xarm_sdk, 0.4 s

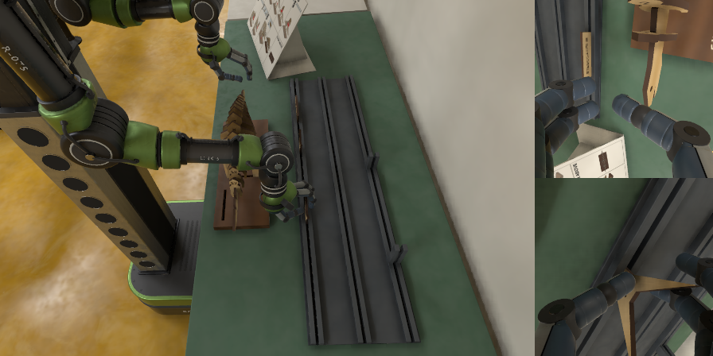R 484 -190 34, 46 15 -87, 67 58 46, 23, tips 0 1 141, 12 52 147, -12 29 147. L 319 201 167, 50 1 -87, -87 -1 -50, 13, tips 0 -1 140, 12 -32 147, -12 -29 147. Base. Camera 451 -653 810, -6 59 -80, 100 0 -7
right.set_servo_cartesian([484.4, -190.1, 33.7, 152.2, 9.5, 125.8])
right.set_gripper_position(154)
right.move_thumb(0.0, 0.9, 140.6)
right.move_index(11.5, 52.5, 146.7)
right.move_middle(-11.5, 29.3, 146.6)
left.set_servo_cartesian([319.2, 200.6, 167.0, -150.2, 0.2, -89.3])
left.set_gripper_position(85)
left.move_thumb(0.0, -1.0, 140.2)
left.move_index(11.5, -32.2, 146.8)
left.move_middle(-11.5, -29.2, 147.0)
base.move(0.0, 0.0, 0.0)

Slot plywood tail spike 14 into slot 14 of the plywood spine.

right.set_servo_cartesian([484.0, -190.1, 33.3, 152.2, 9.5, 125.8])
right.set_gripper_position(64)
right.move_thumb(0.0, 10.9, 133.6)
right.move_index(11.5, 52.5, 146.6)
right.move_middle(-11.5, 21.7, 148.6)
left.set_servo_cartesian([319.0, 200.6, 167.0, -150.2, 0.2, -89.3])
left.set_gripper_position(86)
left.move_index(11.5, -32.4, 146.9)
left.move_middle(-11.5, -29.3, 146.9)
base.move(0.0, -0.1, 0.0)
